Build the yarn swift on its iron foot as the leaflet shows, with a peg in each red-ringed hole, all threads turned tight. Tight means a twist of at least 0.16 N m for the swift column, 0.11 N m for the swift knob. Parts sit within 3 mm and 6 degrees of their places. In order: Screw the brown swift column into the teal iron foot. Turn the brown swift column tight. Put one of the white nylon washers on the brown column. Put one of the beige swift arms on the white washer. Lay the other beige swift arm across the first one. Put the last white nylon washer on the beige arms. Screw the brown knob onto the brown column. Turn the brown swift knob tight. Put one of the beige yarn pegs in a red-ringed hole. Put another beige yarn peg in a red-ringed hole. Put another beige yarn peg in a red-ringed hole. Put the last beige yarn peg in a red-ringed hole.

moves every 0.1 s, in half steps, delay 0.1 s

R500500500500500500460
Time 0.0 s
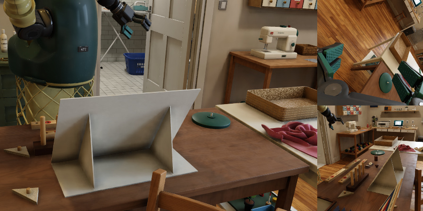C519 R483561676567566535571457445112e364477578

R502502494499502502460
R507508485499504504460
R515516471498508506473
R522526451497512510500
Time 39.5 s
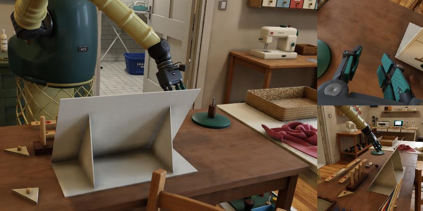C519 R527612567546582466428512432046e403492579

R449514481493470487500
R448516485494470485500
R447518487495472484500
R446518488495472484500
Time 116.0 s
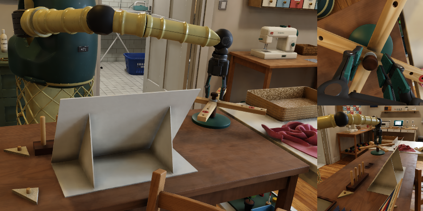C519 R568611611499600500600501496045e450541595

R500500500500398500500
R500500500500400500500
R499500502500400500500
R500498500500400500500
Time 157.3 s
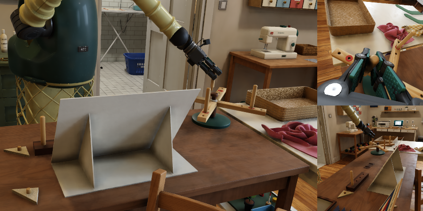C519 R571594635576564491488500401014e436483618

R532502534
R535502540
R535502537498500499500
R532500534
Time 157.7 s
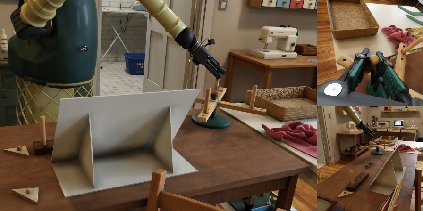C519 R579595642576564490488500401014e443484626

R525502530
R518504519
R510508510500500500500
R502510504
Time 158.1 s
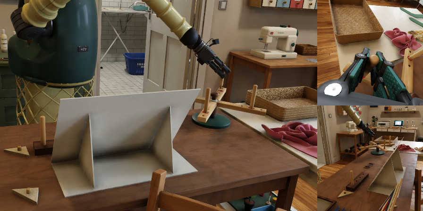C519 R583595648577564490488499401014e446485631

R499510502
R500510500
R500514500
R500516500
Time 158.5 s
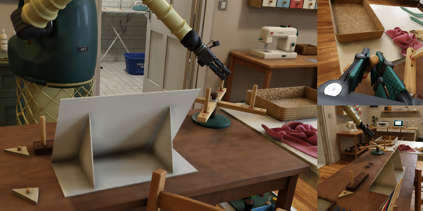C519 R584598648577564490488499401014e447487630

R500516500
R500516500
R500512500
R500506500
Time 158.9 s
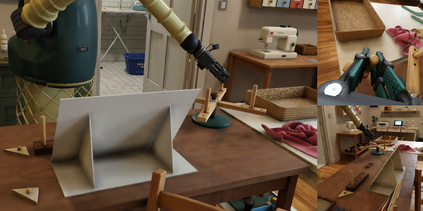C519 R584602648577564490488499401014e448491627

R500502500
hold
hold
R500500500500500500519
hold
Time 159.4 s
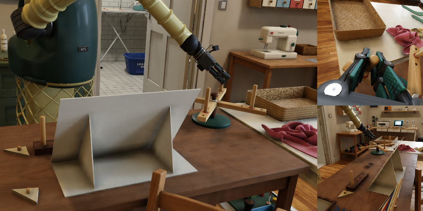C519 R584603648577564490488499401014e449492627

hold
hold
hold
hold
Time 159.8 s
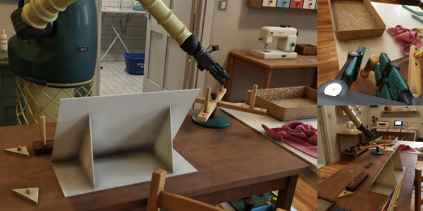C519 R584603648577564490488499401034e449492627

hold
R493496502
R483490502
R469482504e478474496
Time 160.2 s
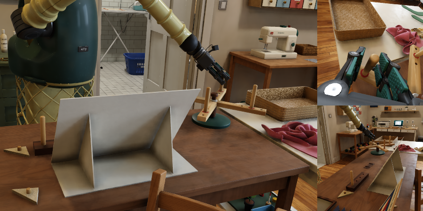C519 R583602648577564490488499401034e448491626

R456476504e469466494
R443472502500502500500e459462481
R435474493502504501500e454464472
R428482475502508501500e451470465
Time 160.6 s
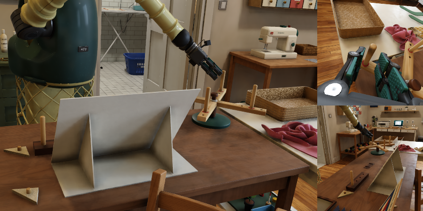C519 R572597648577563489487499401034e442485623

R425496460499512502500
R420504446499516502500
R418510439500518500500
R416512435500518500500e448492453
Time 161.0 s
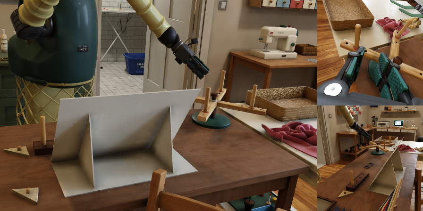C519 R553596637575563481475500403034e428480610

R417512434499518502500e449488461
R418510436499520502500e449490461
R416512435502520501500e448492463
R416512432502520501500
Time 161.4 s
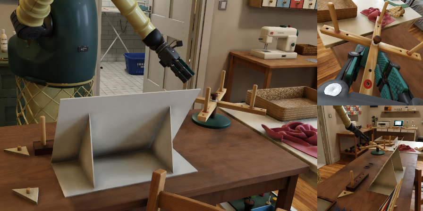C519 R537598625572563472464500407034e419478603

R416512432499520502500
R416512435499520502500
R418512436499520502500e448496470
R416512435499518502500e445494473
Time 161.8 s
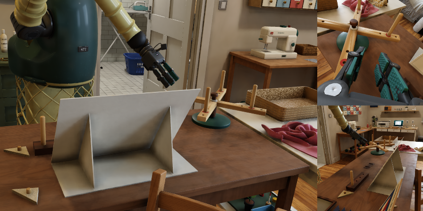C519 R516601608566563460449500414034e403478592

R416512435500518500500e444496472
R416510435500520500500e442500470
R417510434499520502500e442502473
R417512434499520502500e440502474
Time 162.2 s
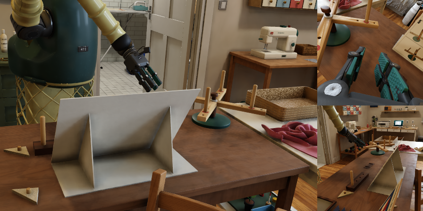C519 R497603594561563452438500422034e389478585

R416512435499520502500e440504474
R416512435500520503500e436504476
R414510434500520500500e434504477
R414510434500520500500e433506479
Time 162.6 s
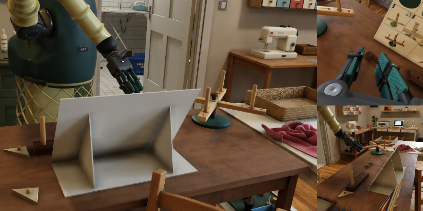C519 R478605580553564444427500431034e375479579

R416510435499520502500e433508482
R416512435499520502500e432510483
R416510435499520502500e431510485
R416510435499520502500e430510486
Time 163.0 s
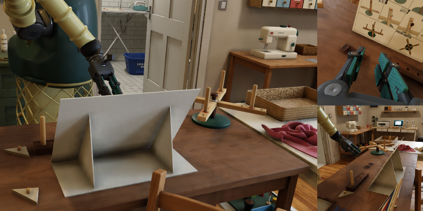C519 R460608565544564437418499442034e358481574

R416510435500520500500e429512488
R416510435500520500500
R416510438499520502500
R416510438499520502500
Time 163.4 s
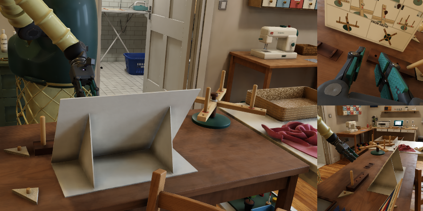C519 R441610551535564431411500455034e341485571

R418508436499520502500e433512502
R415510437500520500500e435510506
R418510439500518500500
R427508444499518502500
